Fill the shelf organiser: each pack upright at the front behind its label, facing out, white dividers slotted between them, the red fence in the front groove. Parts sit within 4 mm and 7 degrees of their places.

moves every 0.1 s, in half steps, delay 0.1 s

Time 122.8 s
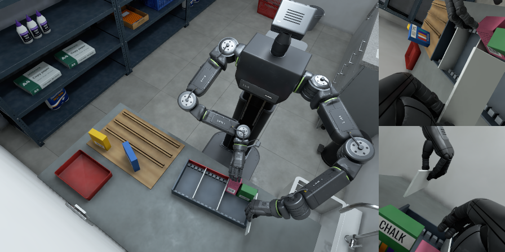C556 R570747353509589455465460415051t512507604i517571606m503571605r489572603l477573592e509710432 L574735306483594470585499448000t513468605i518456606m503456606r490459603l477460592e657673348

R494542486e511510501
R493540487
R494530490
R496520495
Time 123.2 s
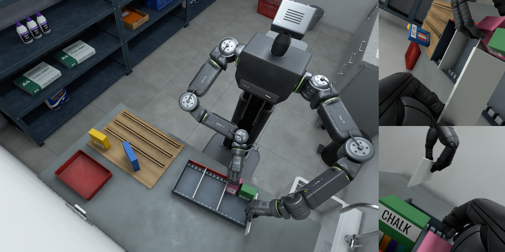C556 R569754350510589455464461415051t512507604i517571606m503571605r489572603l477573592e510712432 L574735306483594470585499448000t513468605i518456606m503456606r490459603l477460592e657673348

hold
hold
Rt500503500i500498500m500497500r500497500l500497500
Rt500506500i500496500m500495500r500495500l500494500
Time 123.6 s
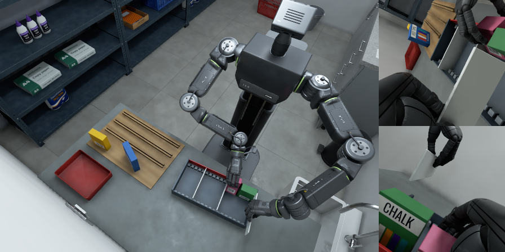C556 R569756349510589455464461415051t512507604i517571606m503571605r489572603l477573592e511713432 L574735306483594470585499448000t513468605i518456606m503456606r490459603l477460592e657673348

hold
Rt500505500i500496500m500495500r500495500l500495500
Rt500504500i500495500m500495500r500495500l500495500
Rt500504500i500495500m500495500r500495500l500495500
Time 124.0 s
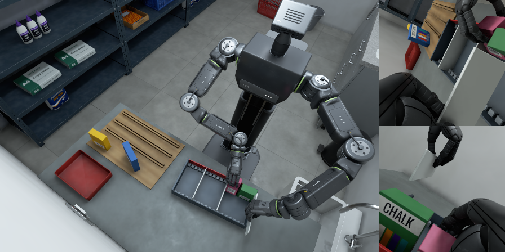C556 R569756349510589455464461415040t513513604i517567606m503565605r489566603l477566592e511713432 L574735306483594470585499448000t513468605i518456606m503456606r490459603l477460592e657673348

Rt500504500i500495500m500495500r500494500l500495500
Rt500504500i500494500m500495500r500494500l500495500
Rt500499500i500494500m501500500r500494500l500495500
Rt500501500i500499500m500499500r500499499
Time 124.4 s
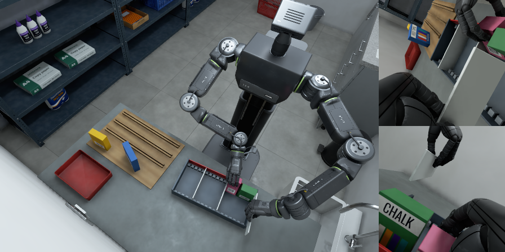C556 R569756349510589455464461415033t513515605i517561606m503561606r489560603l477560592e511713432 L574735306483594470585499448000t513468605i518456606m503456606r490459603l477460592e657673348

Rt501509498i500497499m500498499r501498499
Rt501517497i500495499m500496499r501498499
Rt501519496i500492498m500495498r500498500
R497494501505500498500
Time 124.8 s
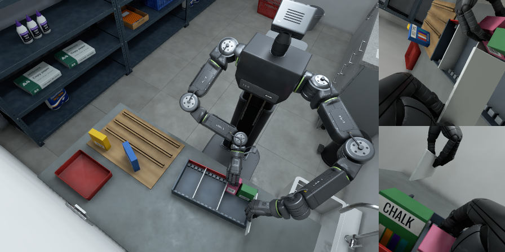C556 R569756349510589455464461415032t513516604i517561606m503560605r490560602l477557592e511713432 L574735306483594470585499448000t513468605i518456606m503456606r490459603l477460592e657673348

R496492495512498495500t501517496i500490498m500494498l500498500
R490490488523496492500r500497499
R488490480531494489500
R485492476537494486500
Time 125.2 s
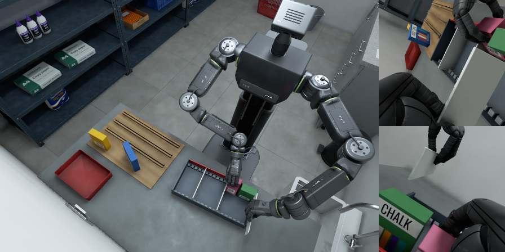C556 R568756348513592462464468412031t513517604i518560605m503560605r489559602l477556592e510712431 L574735306483594470585499448000t513468605i518456606m503456606r490459603l477460592e657673348

R485492476538496484500e495454470
R488494480536498483500
R491496486531498485500
R495498493522500489500t499518496
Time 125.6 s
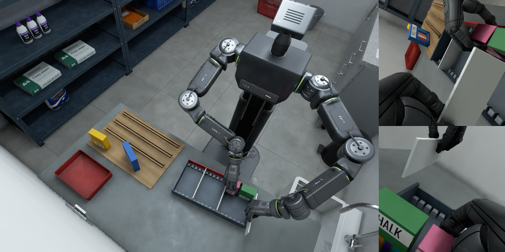C556 R566756345522596482464491407031t514517604i518560606m503560605r489559602l477556592e510705427 L574735306483594470585499448000t513468605i518456606m503456606r490459603l477460592e657673348

R496500498513500493500
R498504504506500497500
R500506504
R500504504
